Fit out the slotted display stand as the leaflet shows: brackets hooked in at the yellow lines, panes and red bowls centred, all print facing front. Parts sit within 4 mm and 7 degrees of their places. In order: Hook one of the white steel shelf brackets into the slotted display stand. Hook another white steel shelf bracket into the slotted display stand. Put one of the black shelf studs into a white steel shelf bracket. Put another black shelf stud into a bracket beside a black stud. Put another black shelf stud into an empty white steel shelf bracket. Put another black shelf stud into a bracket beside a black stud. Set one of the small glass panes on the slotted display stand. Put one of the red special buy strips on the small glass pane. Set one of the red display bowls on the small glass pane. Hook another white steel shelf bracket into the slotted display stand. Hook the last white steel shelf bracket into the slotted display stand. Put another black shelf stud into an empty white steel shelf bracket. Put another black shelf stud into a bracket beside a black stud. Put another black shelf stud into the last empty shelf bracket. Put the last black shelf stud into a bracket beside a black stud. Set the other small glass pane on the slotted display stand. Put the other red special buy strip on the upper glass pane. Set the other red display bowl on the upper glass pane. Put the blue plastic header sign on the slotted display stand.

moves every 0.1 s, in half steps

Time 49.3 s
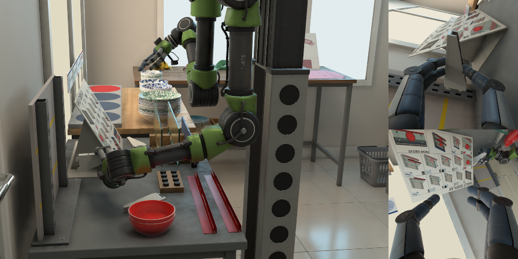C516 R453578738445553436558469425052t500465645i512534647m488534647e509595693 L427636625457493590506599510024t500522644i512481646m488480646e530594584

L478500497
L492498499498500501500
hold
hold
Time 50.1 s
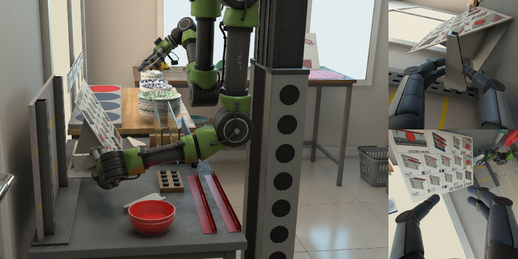C516 R453578738445553436558469425052t500465645i512534647m488534647e509595693 L423636625458492590505599511024t500522644i512481646m488480646e527595583

L478496497506504501500
L475496496
L479498495
L480496497
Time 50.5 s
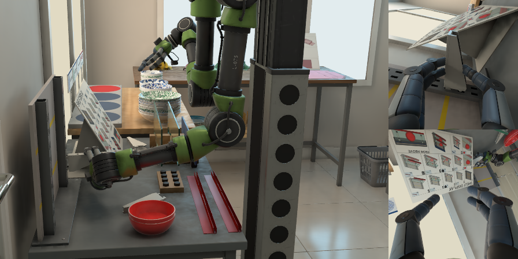C516 R453578738445553436558469425052t500465645i512534647m488534647e509595693 L419635624460490591505599513024t500522644i512481646m488480646e522594583

L486500498
L492506499
L499514498
L502516499500498503500
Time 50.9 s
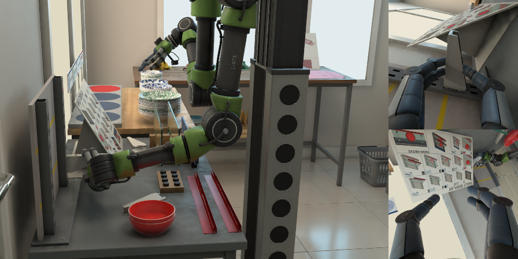C516 R454578738445553436558469425052t500465645i512534647m488534647e509595693 L418637624460490591505599513024t500522644i512482646m488480646e519594582

L502512499
L502508499500500503500
hold
hold
hold
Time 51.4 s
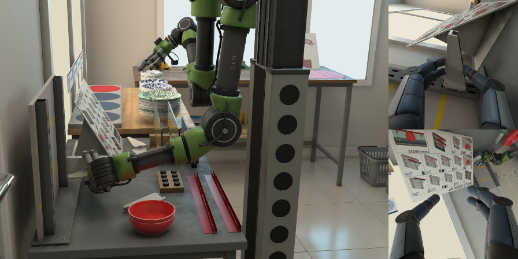C516 R454578738445553436558469425052t500465645i512534647m488534647e509595693 L418638624460490591503599513025t500522644i512481646m488479646e519594582

Lt500482494i500515494m500519493
Lt500494498i500505498m500507498
Lt500501500i500499500m500499500
Lt500502500i500498500m500498500
Lt500503500i500497500m500497500
Lt500504500i500497500m500497500
Lt500508501i500491500m500493500
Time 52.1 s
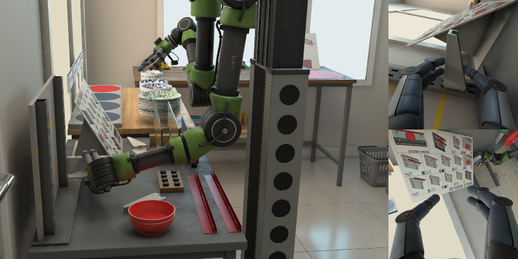C516 R453578738445553436558469425052t500465645i512534647m488534647e509595693 L418638624460490591503599513032t500526644i512477646m488475647e519594582

hold
Lt500503501
hold
L505500496
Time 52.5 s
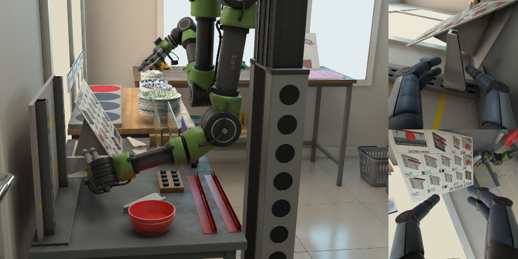C516 R453578738445553436558469425052t500465645i512534647m488534647e509595693 L418638624460490591503599512045t500531645i512470646m488470647e519594582

L512500479
L520502460500498497500t500503500i500497500m500497500
L524502452502494493500
L526500458504488485500
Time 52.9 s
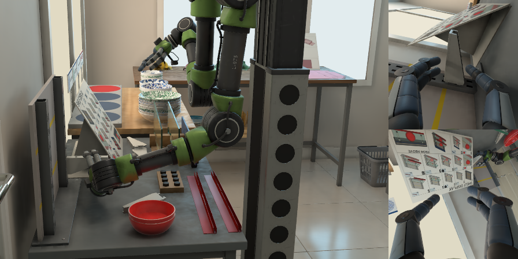C516 R453578738445553436558469425052t500465645i512534647m488534647e509595693 L420639619458490590505599513048t500533645i512468646m488468647e521594582

L525498467506480478500
L528498474509474471500
L526498478509472468500
L525500484509472466500
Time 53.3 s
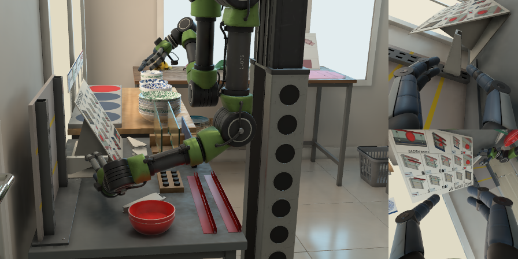C516 R453578738445553436558469425052t500465645i512534647m488534647e509595693 L424639613445494583518597519050t500534645i512467646m488467647e530594584

L524500485509472466500
L522500486509470466500
L522500486509470466500
L523500488509470466500
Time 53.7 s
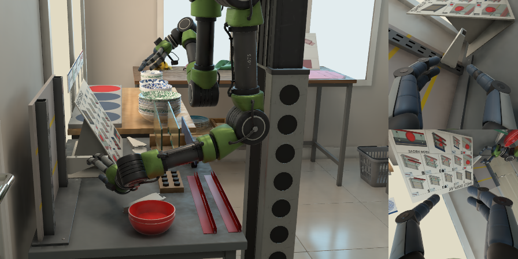C516 R453578738445553436558469425052t500465645i512534647m488534647e509595693 L428639611431504572534590529050t500534645i512467646m488467647e539594587

L523498488509470466500
L523498488509470466500
L523500488509470466500
L522500489509470466500
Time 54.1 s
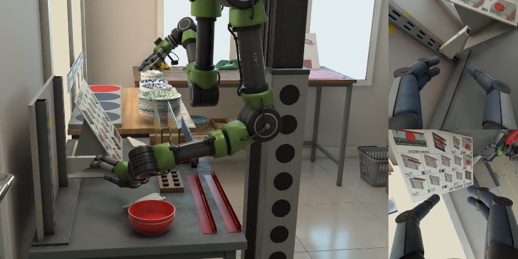C516 R454578738445553436558469425052t500465645i512534647m488534647e509595693 L431639608421516559546579541050t500534645i512467646m488467647e547592589

L521500487509470466500
L521500487509470466500
L522500486509470466500
L522498486511470467500
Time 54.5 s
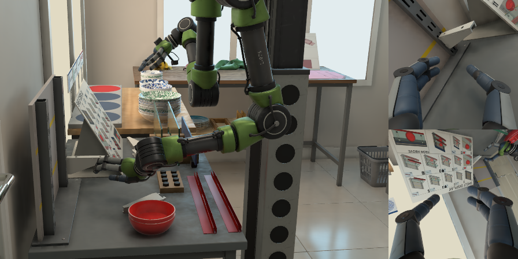C516 R454578738445553436558469425052t500465645i512534647m488534647e509595693 L435640606416530545553565554050t500534645i512467646m488467647e554590590

L523498488511470467500
L521498487509470466500
L522500489509470466500
L521500487509470466500
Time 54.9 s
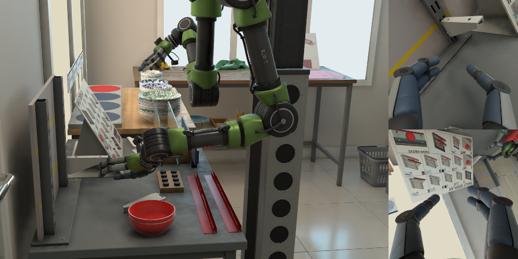C516 R454578738445553436558469425052t500465645i512534647m488534647e509595693 L438640603417546531553550568050t500534645i512467646m488467647e558589589

L521500487508470467500
L521498487508470467500
L522500486508468467500
L521500487511468467500
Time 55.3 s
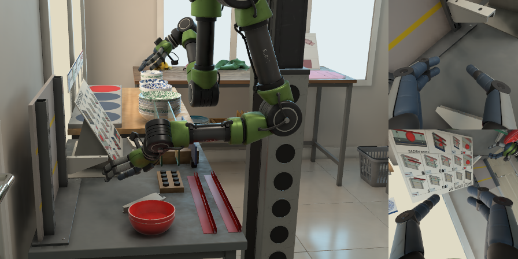C516 R454578738445553436558469425052t500465645i512534647m488534647e509595693 L442640601422559521550538578050t500534645i512467646m488467647e561588588

L521500487511468467500
L522500489509470466500
L522498489508470467500
L521498487508468467500
